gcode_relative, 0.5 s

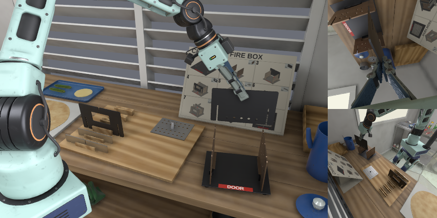R 608 -144 1080, 32 -48 -82, 83 55 1, 3. Base. Camera -77 -544 1482, 58 63 -51, 72 -69 -4

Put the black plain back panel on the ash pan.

G91 G1 X-3.1 Y1.2 Z-23.6 A-0.3 B0.4 C-0.6 S0.0
